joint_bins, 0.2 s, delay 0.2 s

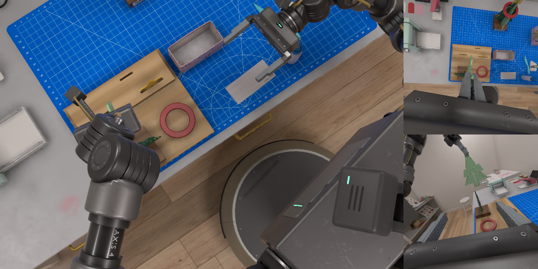R joints 28 38 -16 126 -55 14 -106, 440 -98 266, 13 99 -7, 98 -14 -15, 110. L joints 143 34 -113 109 -70 26 -34, 524 219 424, 34 -13 -93, -36 -93 0, 4. Torso joints 673. Base. Camera 280 198 1415, 9 -8 -99, -72 -70 -1

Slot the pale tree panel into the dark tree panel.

128 128 128 128 128 128 128 255 127 130 129 134 128 124 136 0 128 128 128 128
